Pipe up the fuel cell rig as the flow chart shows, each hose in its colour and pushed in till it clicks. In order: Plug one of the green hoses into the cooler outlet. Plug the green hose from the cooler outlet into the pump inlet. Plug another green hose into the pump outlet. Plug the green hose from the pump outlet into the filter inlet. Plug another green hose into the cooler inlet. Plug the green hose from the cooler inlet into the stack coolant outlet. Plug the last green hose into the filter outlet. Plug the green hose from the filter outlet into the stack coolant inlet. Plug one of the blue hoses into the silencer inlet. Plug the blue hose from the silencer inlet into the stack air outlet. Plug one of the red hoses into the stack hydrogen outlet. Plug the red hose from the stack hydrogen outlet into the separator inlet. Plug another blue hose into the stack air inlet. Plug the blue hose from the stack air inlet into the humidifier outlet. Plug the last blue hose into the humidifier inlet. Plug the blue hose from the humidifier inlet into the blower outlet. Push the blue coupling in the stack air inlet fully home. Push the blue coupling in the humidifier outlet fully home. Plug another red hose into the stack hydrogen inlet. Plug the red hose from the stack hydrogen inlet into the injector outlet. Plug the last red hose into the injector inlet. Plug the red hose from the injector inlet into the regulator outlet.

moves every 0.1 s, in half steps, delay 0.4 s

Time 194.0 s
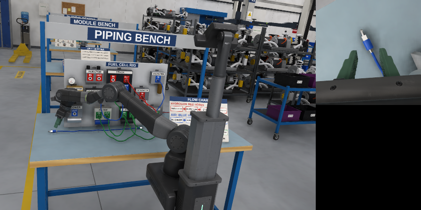C517 R359676656464593501503500600038e454596603

R485546502
R488534497
R492518498
R496508499
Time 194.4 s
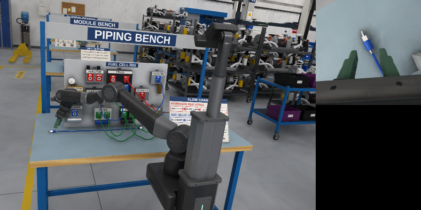C517 R358680656462593500502500600038e452600604

R500502500
hold
hold
R502498499499500502462
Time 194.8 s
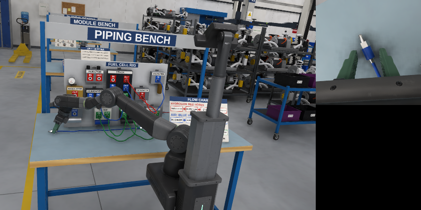C517 R355686656461592500501500600038e451605604

hold
R502496499500500500500
hold
R502498499
hold
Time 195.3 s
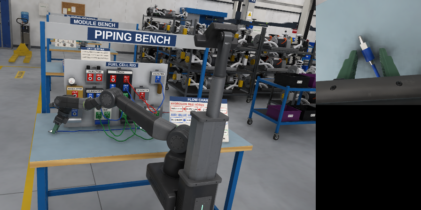C517 R355687656461592500501500600038e451605604

hold
hold
R504466485499502502500
R504434472501504504500
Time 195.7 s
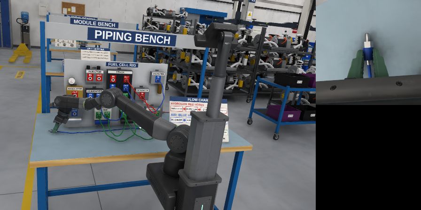C517 R355687656461592500501500600015e451605604

R500402465501506511500
R495392465500510515500
R491386466498512514500
R489386468500512515500
R488386469499514516500
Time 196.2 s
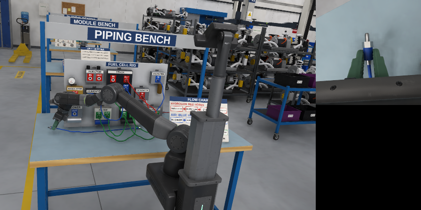C517 R355675651457590501504500600015e453594601

R491384468501514517500
R491386468501512517500
R488386469501512517500
R488386469501514517500
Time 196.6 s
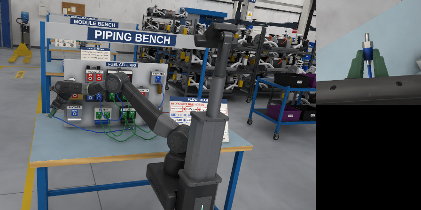C517 R352652645448585506513502599015e460578594

R489384468503514518500
R491384468503514518500
R491386468504514516500
R490386470504514516500
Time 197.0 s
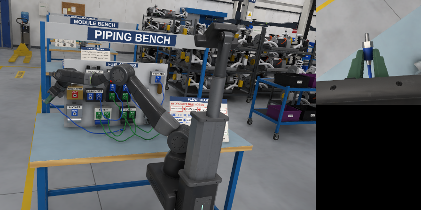C517 R349628638438578512522503597015e466566587

R489386468504514516500
R490384470504514516500
R491386468504516516500
R490386470506516516500
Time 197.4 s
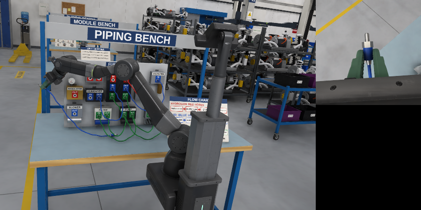C517 R346604632431570521532504595015e471559580

R491386468506516516500
R492386471506516516500
R500396477506520514500
R528456504501522502500
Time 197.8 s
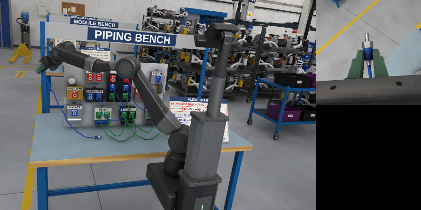C517 R344580625427561531542505591015e472557574

R557524533496524491500
R574564553492524485500
R578576556490522485500
R576580553488522484500
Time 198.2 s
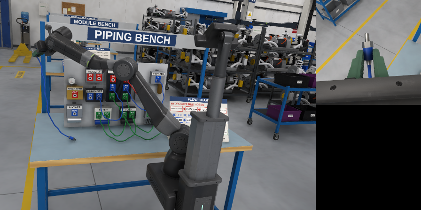C517 R344561622428554543554506584015e470557570

R576580553489522482500
R576578553489520482500
R574580553486520483500
R574578553485520485500
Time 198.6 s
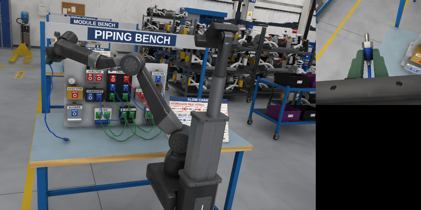C517 R359577633442564550568505573015e479550573

R574578553487520488500
R573578550487520488500
R573578548485520487500
R573580548485518487500
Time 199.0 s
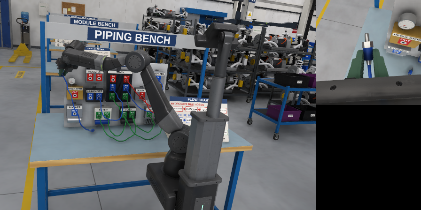C517 R375594645457575550578503562015e484548577

R574580546484518489500
R573580544484518489500
R570578545486518492500
R562568543488516492500
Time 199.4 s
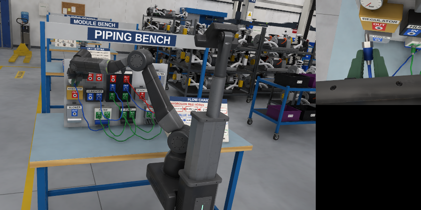C517 R390611656471583547586501550015e486548583

R553556538489514495500
R532538532491510495500
R514520529
R505506518
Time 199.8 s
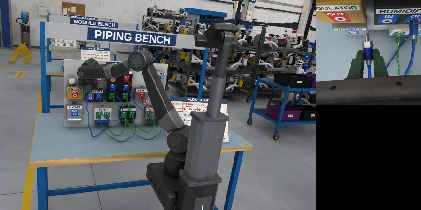C517 R404628666482590541592500539015e486550589

hold
hold
hold
R498496506500502500500
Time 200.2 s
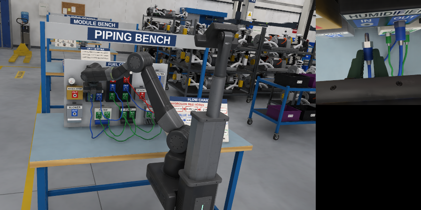C517 R408634672486592538594500535015e484552594

R497496512
R496498513
R499496512
R499498512
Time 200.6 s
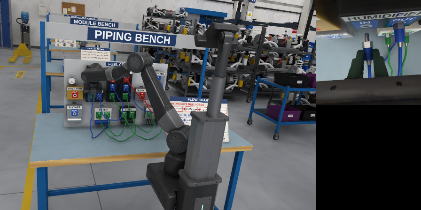C517 R408634672486591538594500534015e484553594

R499498512
hold
R500498506501500502500
hold
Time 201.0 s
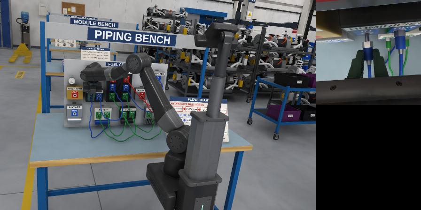C517 R407634675487592538594500534015e483554596

hold
R497498512504500501500
R494498519
R493498525504500501500
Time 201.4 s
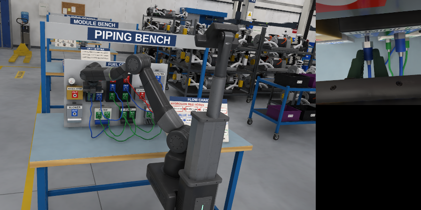C517 R407634676486592538594500534015e482555597

R492498529
hold
R494498519
hold
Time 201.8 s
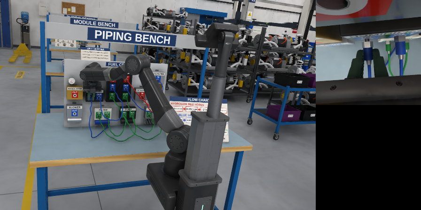C517 R406634677487592538594499533015e481556598

hold
R498498506503500503500
R503496497501500502500
R504496495
